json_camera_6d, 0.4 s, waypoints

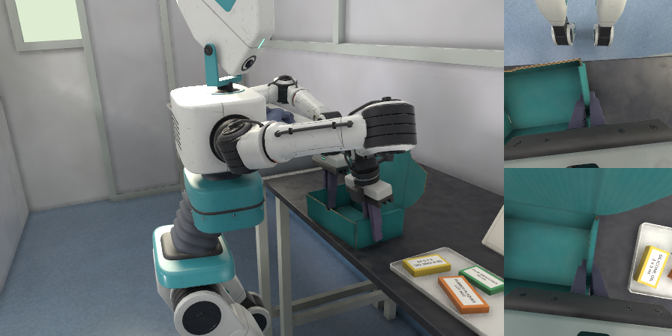R 327 177 1125, 24 89 39, 42 27 -87, 8. L 244 110 1329, 5 94 33, -42 -28 87, 8. Base. Camera 575, -5 -94 -32
{"right": {"position": [0.327, 0.177, 1.125], "rotation": [0.877, -0.373, 0.302, 0.415, 0.273, -0.868], "gripper": 0.008}, "left": {"position": [0.244, 0.110, 1.329], "rotation": [-0.907, 0.181, -0.380, -0.418, -0.276, 0.865], "gripper": 0.008}, "base": [0.000, 0.000, 0.000]}

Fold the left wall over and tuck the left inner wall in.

{"right": {"position": [0.327, 0.178, 1.126], "rotation": [0.877, -0.373, 0.303, 0.416, 0.275, -0.867], "gripper": 0.000}, "left": {"position": [0.244, 0.114, 1.331], "rotation": [-0.906, 0.181, -0.382, -0.419, -0.275, 0.865], "gripper": 0.000}, "base": [0.000, 0.000, 0.000]}
